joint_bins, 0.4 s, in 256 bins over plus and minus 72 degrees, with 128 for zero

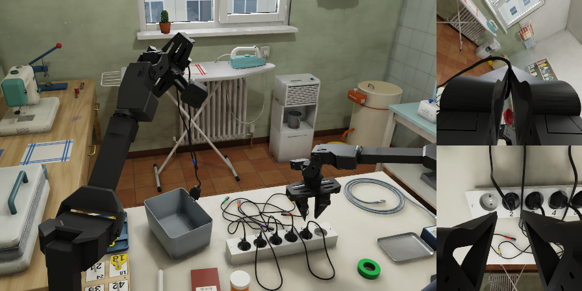R joints 43 19 86 0 76 47, 382 -168 113, 0 -1 -100, 6 100 -1, 34. L joints 32 14 40 9 44 -131, 536 142 550, 77 -62 -14, -25 -50 83, 0. Camera -299 346 789, 83 -28 -48, -32 -95 1

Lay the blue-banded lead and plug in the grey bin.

128 128 128 128 128 128 130 126 124 132 117 129 91 0
